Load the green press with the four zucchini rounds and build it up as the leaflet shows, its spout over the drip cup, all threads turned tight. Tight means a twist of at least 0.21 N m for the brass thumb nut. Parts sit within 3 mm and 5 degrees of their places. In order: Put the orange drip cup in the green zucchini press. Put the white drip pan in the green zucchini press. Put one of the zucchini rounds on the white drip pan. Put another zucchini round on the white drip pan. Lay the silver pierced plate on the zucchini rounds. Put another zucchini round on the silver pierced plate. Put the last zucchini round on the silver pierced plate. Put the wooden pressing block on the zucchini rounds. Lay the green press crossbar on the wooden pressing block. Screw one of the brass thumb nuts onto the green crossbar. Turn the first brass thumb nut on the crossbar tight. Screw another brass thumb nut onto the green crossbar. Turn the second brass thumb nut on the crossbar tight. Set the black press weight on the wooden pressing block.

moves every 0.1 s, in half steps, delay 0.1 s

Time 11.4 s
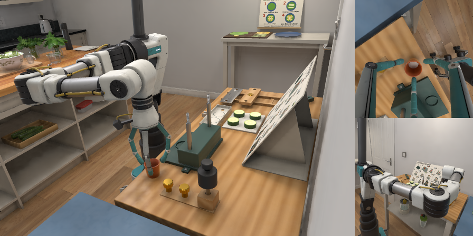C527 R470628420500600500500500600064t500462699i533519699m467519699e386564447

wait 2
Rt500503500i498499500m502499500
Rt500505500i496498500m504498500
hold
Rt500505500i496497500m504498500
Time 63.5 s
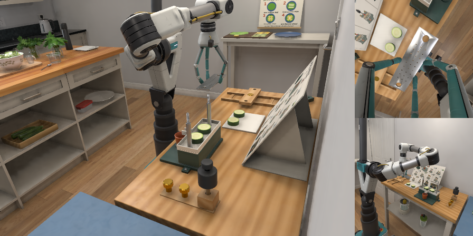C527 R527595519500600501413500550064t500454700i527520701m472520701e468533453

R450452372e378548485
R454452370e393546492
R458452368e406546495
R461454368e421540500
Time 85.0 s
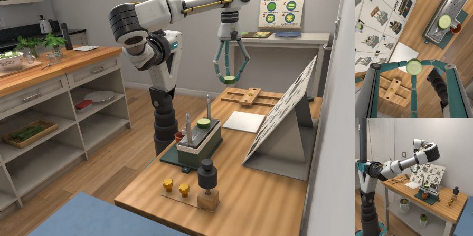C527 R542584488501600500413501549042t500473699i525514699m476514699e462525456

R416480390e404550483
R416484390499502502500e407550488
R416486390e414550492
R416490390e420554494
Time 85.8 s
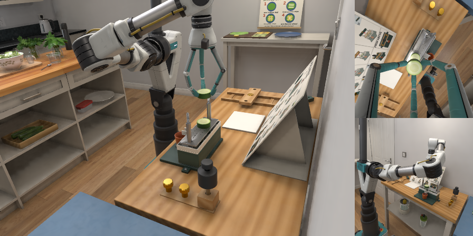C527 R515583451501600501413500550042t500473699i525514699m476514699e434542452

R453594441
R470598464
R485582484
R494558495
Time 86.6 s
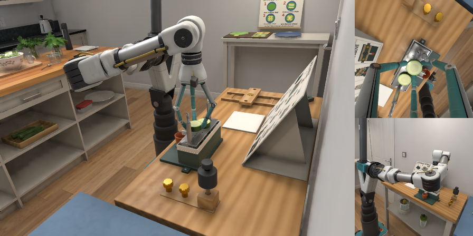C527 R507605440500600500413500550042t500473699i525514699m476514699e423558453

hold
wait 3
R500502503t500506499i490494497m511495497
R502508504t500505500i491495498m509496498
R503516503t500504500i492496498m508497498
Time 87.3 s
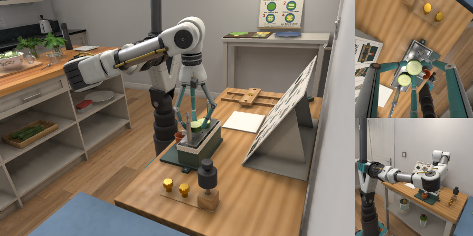C527 R507605440500600500413500550043t500473699i525514699m476514699e423558453

R500520503i493496498m507497498
R500522503t500504499i494497498m506497498
R499518504
R500512503t500503499
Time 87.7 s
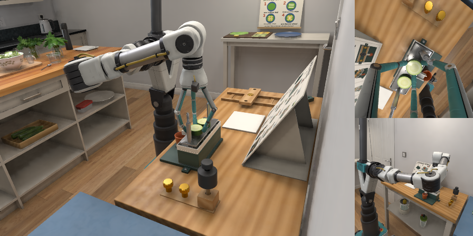C527 R507609440500600500413500550043t500472700i525514699m476514699e422559453

Ri494497499m506498499
hold
Rm505498499
Rm505497499
Ri495497499
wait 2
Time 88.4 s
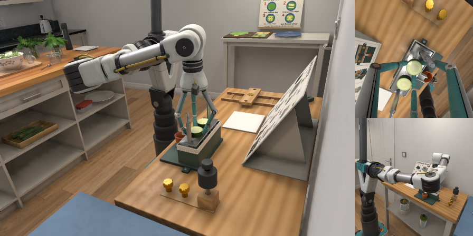C527 R507610440500600500413500550044t500472699i525515699m476514699e422559453

Rt500501500i497498500m503499500
Rt500499500i499500500m500500501
Ri501500500m499500500
R497498503t500498500i502501500m499501500
R499492504t500498500i502501500m498501499
R499480504t500497500i502502500m498501500
R499462504t500492500i507504500m493504500
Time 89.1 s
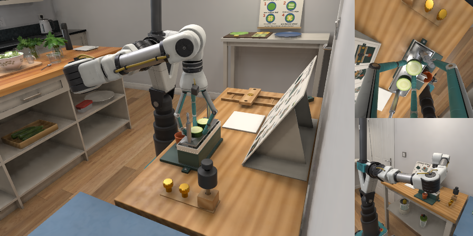C527 R507610440500600500413500550049t500470699i527516699m474515699e422559453

R504448511t500487500i512507500m488507500e507480501
R518452540t500483500i515508500m485509500e515472497
R537466577t500483500i515508500m485509500e528464495
R555486608i509505500e538460493
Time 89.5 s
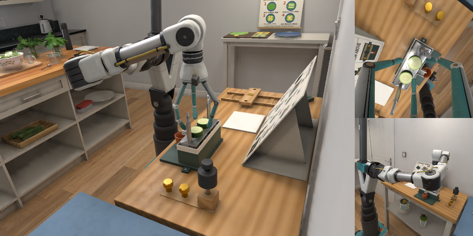C527 R509603443500600500413500550081t500453699i541524699m460523700e423556453

R561502625
R563510629
R565516630
R566518629e571454495
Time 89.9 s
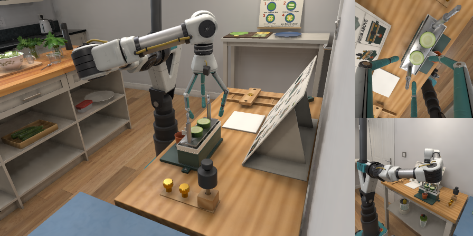C527 R519603462500600499413500550097t500445699i547528699m453528700e432549451

R566518629e581450498
R567518627e588448502
R569518628e595448506
R570518627e606450512
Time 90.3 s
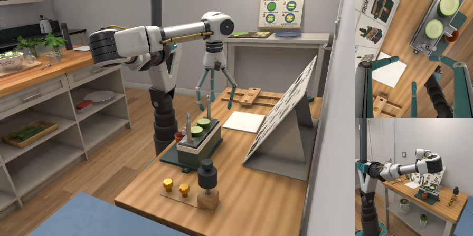C527 R530607482500600499413500550097t500445699i547528699m453528700e446540451

R571520625e612454517
R573518624e618458526
R576520624e623462532
R576518624e626468541
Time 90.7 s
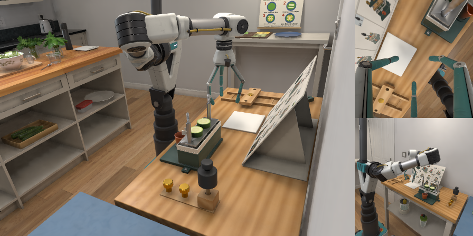C527 R542610502499600499413500550097t500445699i547528699m453528700e466530454

R577518622e628476547
R577518622e624478555
R581520620e624484562
R581520620e621488571
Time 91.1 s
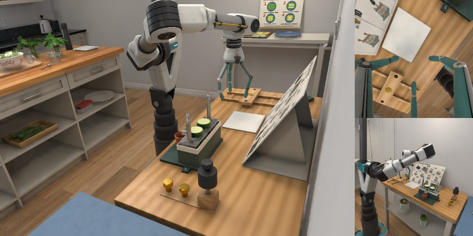C527 R553613520499600499413500550097t500445699i547528699m453528700e488524463

R579520619
R581518618
R579518613
R571516601
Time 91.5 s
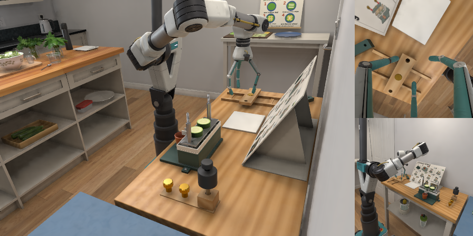C527 R568617541499600499413500550097t500445699i547528699m453528700e509522476

R560514586
R540508561
R524504539
R511500520
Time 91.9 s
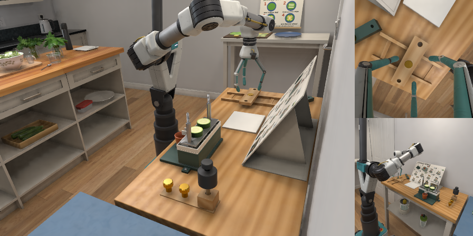C527 R578619554499600500413500550097t500445699i547528699m453528700e523524488

R506500511
R505500507
hold
hold
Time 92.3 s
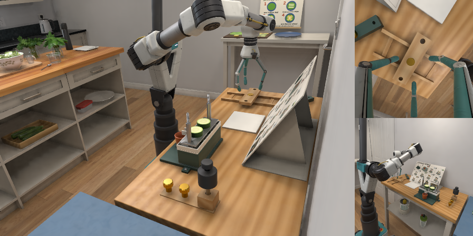C527 R580620556500600500413500550097t500445699i547528699m453528700e525525490

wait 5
R499498502
hold
hold
R497514503
R497530503
R496548502e510518498
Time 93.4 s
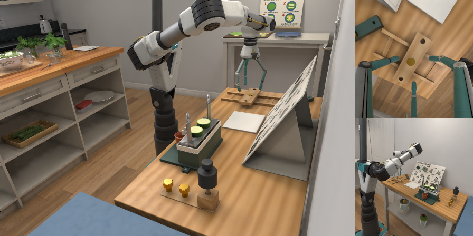C527 R580620556500600500413500550097t500445699i547528699m453528700e525525490

R499554502
R499548502
R499536504
R499520504
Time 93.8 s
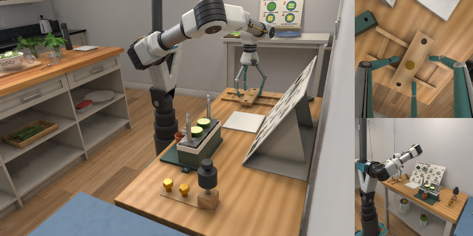C527 R579628556500600500413500550097t500445699i547528699m453528700e527528490

hold
hold
R499500502
hold
hold
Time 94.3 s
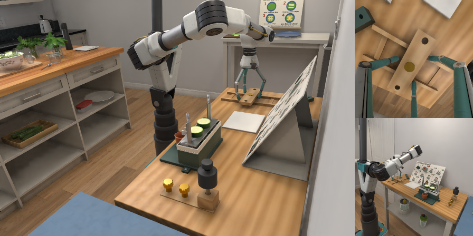C527 R579631556500600500413500550097t500445699i547528699m453528700e528529490

Rt500503500i497498500m502498500
Rt500509500i493496500m507495500
Rt500512500i490494500m510494500
Rt500511500i490494500m511494500
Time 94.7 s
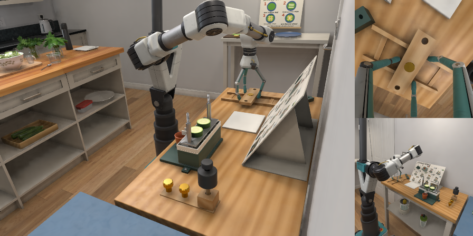C527 R579631556500600500413500550087t500451699i543525699m456525699e527529490

Rt500502500i497498500m503499500
Rt500507499i492495499m508495499
Rt500514498i485490497m515490497
Rt500516497i483488496m517488496
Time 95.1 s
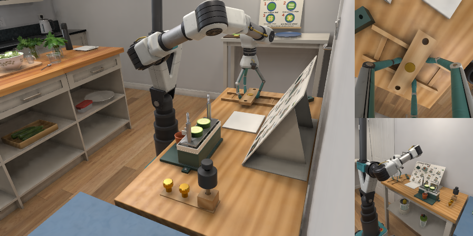C527 R579631556500600500413500550076t500455699i537523699m461523699e527529490

R500496503t500522496i483485496m516486496
R500490503t500524496i489485497m511485498
R500482503t500520497i495485498m504486499
R497462500t500517498i503487500m497488500
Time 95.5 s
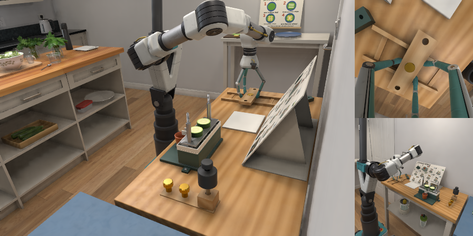C527 R579631556500600500413500550061t500456699i525521698m473521698e527529490

R494440495t500513498i506490500m494491500
R481414479t500511499i500495500m500495500
R470400461t500511499i500496500m499496500
R456396438t500512499i499495500m501495500
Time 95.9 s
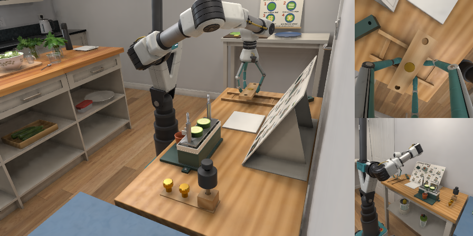C527 R578621554500600500413500550063t500455699i527521698m472521698e524526488

R445404420
R436418405t500511499i500494499m500494499e397476427
R432430399t500509500i502495500m498495500e390484426
R427438395t500508500i503495500m497496500e386492427
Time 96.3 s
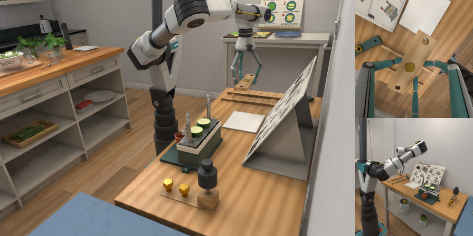C527 R569606540501600500413501550063t500455699i526522698m472522698e510520478

R426446393i503496500e384504429
R425448391e380510433
R425450391t500509499i501495500m498495500e381518439
R425450391t500510499i499494500m501494500e380522446
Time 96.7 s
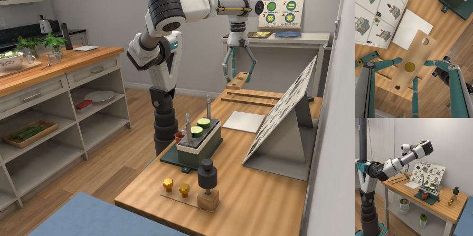C527 R557598522501600500413500550065t500455700i528522699m471522699e491519467

R424450392i498494499m501494499e385528453
R425450391e383532457
R425450391i500495500m500495500e387534466
R425450391t500509499e390538471
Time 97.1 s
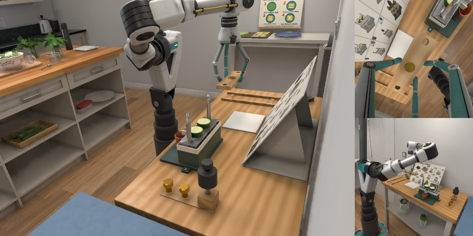C527 R545590504501600500413500550064t500455700i527522698m472522698e471523458

R425450391t500510499m500495500e396540476
R427450392t500509499m499495500e402540482
R424450392t500508499i501496500m498496500
R424450392i502497500m498497500
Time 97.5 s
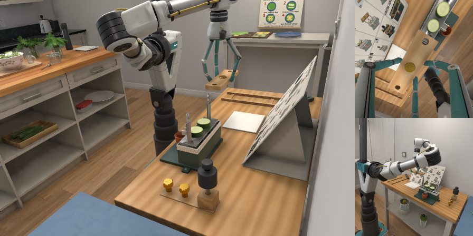C527 R534583487501600501413500550065t500455700i528522699m471522699e453529454

R425450391t500507499m497497500
R425456391m498496499
R425466391t500507499i500496499m500496499e436542498
R425488391t500509499i497494499m503494499e435546499
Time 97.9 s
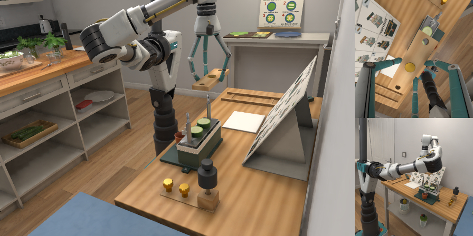C527 R522575469501600501413500550066t500456700i528523699m470523699e441536453

R430512397t500511498i495493498m505493499e435546502
R446538422t500512499i494493499m506493499e446546501
R464552450e457544500
R483546477t500511499i496494499m504494499e474534499
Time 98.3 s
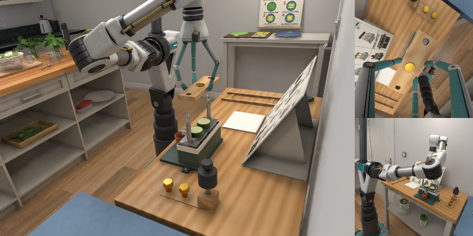C527 R510577450500600501413500550064t500456700i527522698m471522698e431543453

R492532493t500510499i498495500m502495500e484522500
R499516502t500508499i500496500m500496500
R499508504i502494500m498495500
Rt500507499i503495500m498495500
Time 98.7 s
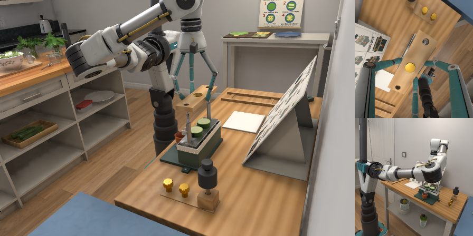C527 R508583448500600500413500550065t500456700i527523699m471523699e427547453

hold
Rt500509499i501495500m499495500
Rt500511499i498494499m502494499
Ri497493499
R500496503
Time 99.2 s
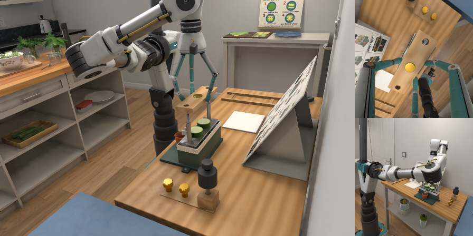C527 R508584448500600500413500550065t500456700i528522699m471522699e427547453

Ri499494500
Rt500510499m500494500
Rm500495500
Ri500495499
Rt500509499m500495500
Rm499495500
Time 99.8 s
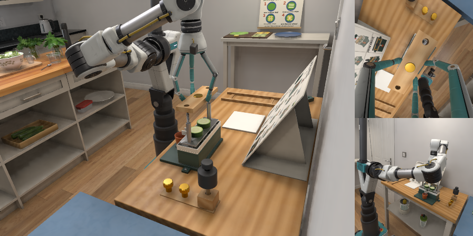C527 R508584448500600500413500550065t500456700i528522699m471522699e427547453

R499496504
Rt500510499m501494500
Ri499494500m502494499
hold
Rm501494499
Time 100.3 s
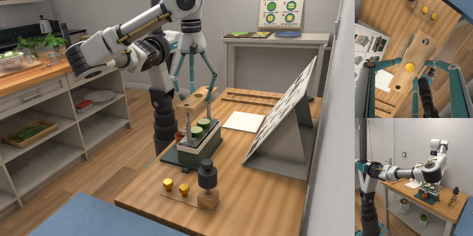C527 R508584448500600500413500550065t500456700i528522699m471522699e427547453

Ri499495500m500495500
Rt500509499i500495500m499495500
R500500503503498500500
R502506501504498501500
R503518500506498500500i501496500
R502536501m499496500
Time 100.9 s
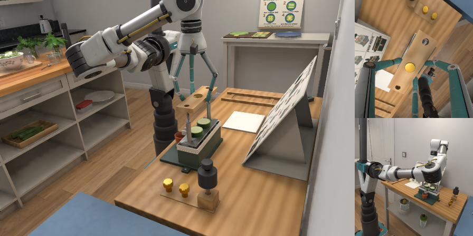C527 R508584448500600501413499549065t500456700i528522699m470522699e427547453

R500546503
R499550504500500500500
R500546503
R500544503
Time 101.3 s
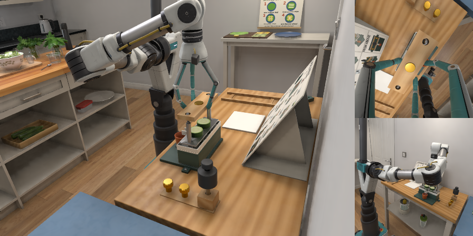C527 R509590448500600503413499549066t500456700i528523699m470523699e426551453

R500548503
R499558504
R499558504
R499548504
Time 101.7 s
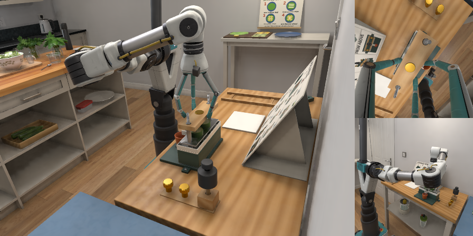C527 R509600448500600503413498549066t500456700i528523699m470523699e425554453

R500530503
hold
hold
hold
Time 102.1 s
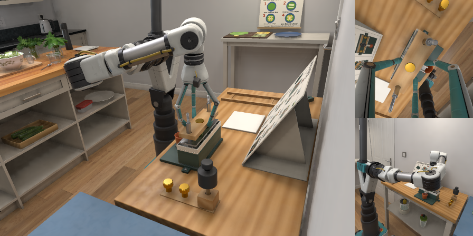C527 R509607448500600503413498549066t500456700i528523699m470523699e423557453

Rt500506500i500497500m500497500
Rt500502500i500499500m500499500
R500492503t500499500i501500500m499500500
R499484504t500499500i502500500m498501500
R504470511t500498500i503501500
R513460525500502500500t500498500i503501500m497501500
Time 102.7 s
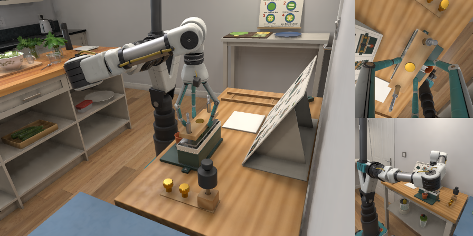C527 R509606448500600503413498549068t500454700i529523699m470524699e423557453

R531458553500506500500t500494500i507503500m493503500e527464497
R551466581499510502500t500490499i514505500m487504500e541446496
R566474604499512502500t500487499i517505500m484505500
R575480615500514500500t500493500i513503500
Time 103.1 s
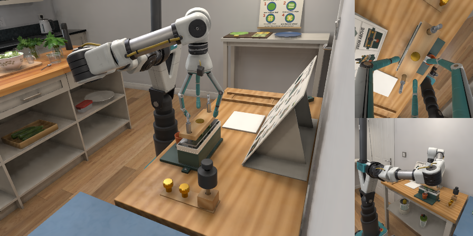C527 R514600456500600502415498552089t500445699i540527699m459527699e428551452

R581484618500516500500t500499500m494501500
R583486615501516498500
R588488613500516500500e598432509
R592488611501514498500m499500500e600432515
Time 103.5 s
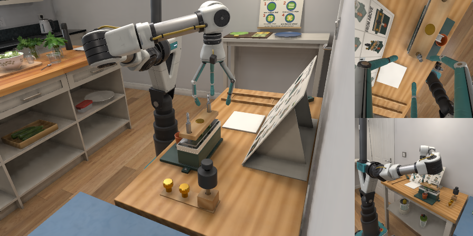C527 R527598474499600502420498559102t500442699i550529699m451529699e441540452

R596488607501514498500
R600488602501514498500
R605488596501516498500
R609488591498516499500e619452540
